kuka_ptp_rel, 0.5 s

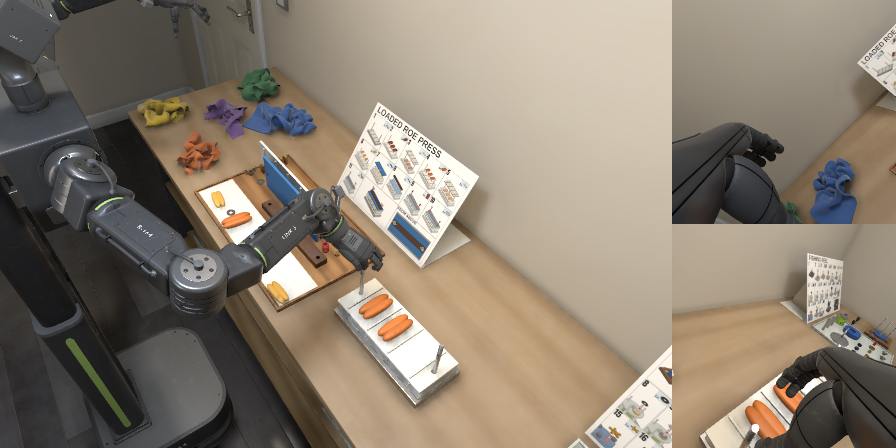R joints 58 75 -67 99 43 -71 106, 543 -472 212, 27 14 -95, 38 -92 -3, 49, tips 12 8 105, 20 70 106, 5 70 106, -8 33 55, -18 33 49. L joints 136 79 -113 113 83 -64 31, 512 345 452, 20 -2 -98, -98 9 -20, 81, tips 13 10 103, 18 -89 104, 3 -90 105, -11 -90 102, -24 -88 86. Torso joints 861. Base. Camera 72 -1055 1082, 39 58 -71, 83 -55 0

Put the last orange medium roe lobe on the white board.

R: PTP_REL {A1 -3.50, A2 3.45, A3 -0.52, A4 9.60, A5 7.28, A6 17.07, A7 -19.91}
R: GRIP(49.2)
R: SET_little({little_x 0.8, little_y 0.0, little_z 1.1})
L: PTP_REL {A1 -0.03, A2 -0.05, A3 -0.02, A4 -0.05, A5 0.00, A6 0.04, A7 0.00}
